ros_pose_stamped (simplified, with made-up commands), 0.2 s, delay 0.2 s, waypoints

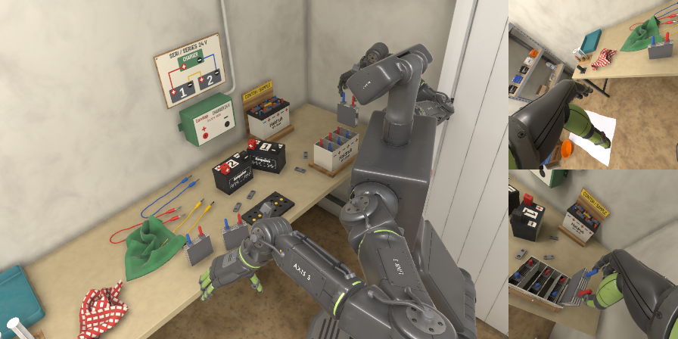R 255 -595 290, -1 1 -100, 91 -41 -1, 35, tips 14 13 124, 15 80 125, 6 46 63, -10 43 56, -22 42 51. L 297 398 306, -1 1 -100, -96 -29 1, 96, tips 15 12 123, 21 -106 124, 4 -106 125, -13 -107 122, -28 -104 102. Base. Camera -21 816 1040, 37 -70 -61, -91 -40 -10
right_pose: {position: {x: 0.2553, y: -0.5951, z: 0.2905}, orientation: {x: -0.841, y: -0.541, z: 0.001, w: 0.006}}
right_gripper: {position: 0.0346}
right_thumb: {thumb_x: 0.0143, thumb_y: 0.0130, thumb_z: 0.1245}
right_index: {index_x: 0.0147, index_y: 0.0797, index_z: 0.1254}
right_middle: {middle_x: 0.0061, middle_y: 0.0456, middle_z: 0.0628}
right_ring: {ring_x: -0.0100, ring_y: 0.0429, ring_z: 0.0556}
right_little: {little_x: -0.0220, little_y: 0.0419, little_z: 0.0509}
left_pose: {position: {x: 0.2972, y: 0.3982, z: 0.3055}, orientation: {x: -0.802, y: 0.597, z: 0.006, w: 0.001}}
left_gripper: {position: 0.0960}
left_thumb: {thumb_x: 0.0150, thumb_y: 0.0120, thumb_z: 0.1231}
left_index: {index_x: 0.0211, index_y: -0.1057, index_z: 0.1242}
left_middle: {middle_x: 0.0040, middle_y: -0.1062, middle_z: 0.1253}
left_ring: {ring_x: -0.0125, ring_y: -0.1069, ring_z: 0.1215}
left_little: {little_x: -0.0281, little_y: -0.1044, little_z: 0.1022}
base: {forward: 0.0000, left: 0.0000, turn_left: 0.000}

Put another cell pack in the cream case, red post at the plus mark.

right_pose: {position: {x: 0.2551, y: -0.5952, z: 0.2865}, orientation: {x: -0.841, y: -0.541, z: 0.001, w: 0.006}}
right_gripper: {position: 0.0191}
right_thumb: {thumb_x: 0.0155, thumb_y: 0.0380, thumb_z: 0.1196}
right_index: {index_x: 0.0175, index_y: 0.0539, index_z: 0.1203}
right_middle: {middle_x: 0.0061, middle_y: 0.0447, middle_z: 0.0634}
right_ring: {ring_x: -0.0101, ring_y: 0.0431, ring_z: 0.0552}
right_little: {little_x: -0.0211, little_y: 0.0400, little_z: 0.0525}
left_pose: {position: {x: 0.2978, y: 0.3979, z: 0.3056}, orientation: {x: -0.799, y: 0.602, z: 0.004, w: -0.001}}
base: {forward: 0.0000, left: 0.0002, turn_left: 0.000}
